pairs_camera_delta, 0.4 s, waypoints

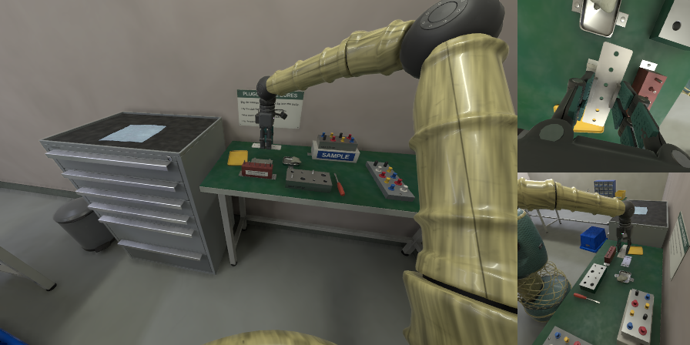R 37 -138 803, 1 81 58, -21 57 -79, 39. Base. Camera 466, 0 -82 -57

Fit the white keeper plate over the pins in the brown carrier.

position x=-37 y=+59 z=-81 rotation rx=+0.5 ry=+1.5 rz=+1.5 grip=-9 | base forward=+0 left=+0 turn_left=+0.0
